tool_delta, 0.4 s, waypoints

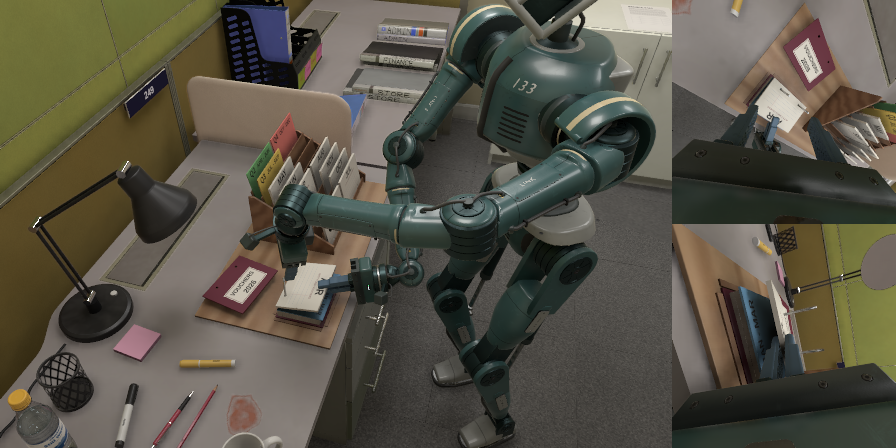R -47 987 875, -99 15 -4, -15 -99 4, 5. L -118 818 804, -16 94 30, -22 -33 92, 70. Base. Camera 1047, -1 67 74, 100 2 0

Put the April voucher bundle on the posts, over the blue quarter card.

R500493501500500500515 L500500499 B500500500
